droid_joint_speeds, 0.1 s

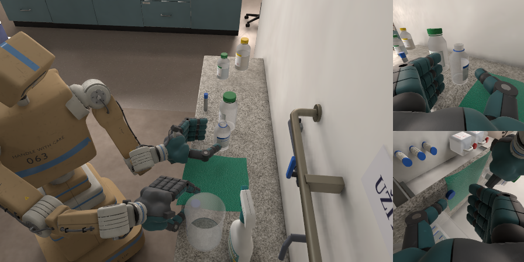R joints 75 -8 63 55 -90 -75, 618 255 925, -4 84 -55, -50 46 73, 52, tips 0 -43 181, 43 35 184, 14 35 184, -14 35 184, -43 35 184. L joints 27 11 128 -75 -101 125, 464 489 935, 18 98 -11, 98 -18 -2, 81, tips 0 55 180, 43 -51 183, 14 -51 183, -14 -51 183, -43 -51 183. Torso joints 293. Camera 1040 -38 1735, -55 45 -70, 64 77 0

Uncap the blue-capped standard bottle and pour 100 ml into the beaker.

[0.02, 0.15, 0.35, 0.15, -0.25, 0.28, 0.68, 0.000, 0.000, 0.000, 0.000, 0.000, 0.000, 0.000, 0.000, 0.000, 0.000, 0.000, 0.000, 0.000, 0.000, 0.000, 0.22, -0.63, 0.09, -0.57, 0.31, -0.36, 0.48, 0.000, 0.000, 0.000, 0.000, 0.000, 0.000, 0.000, 0.000, 0.000, 0.000, 0.000, 0.000, 0.000, 0.000, 0.000, 0.000]
